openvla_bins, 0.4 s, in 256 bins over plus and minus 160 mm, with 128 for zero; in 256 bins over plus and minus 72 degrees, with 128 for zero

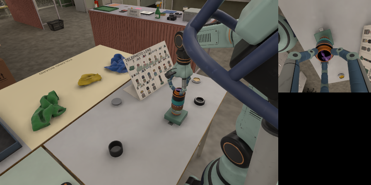R 198 -16 827, 4 78 62, -9 -61 78, 39, tips 0 -28 146, 23 14 146, -24 14 146. Base. Camera 701, -4 -79 -62

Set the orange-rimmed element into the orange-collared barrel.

128 127 127 128 127 127 84 128 122 129 135 132 130 122 132 130 128 128 128
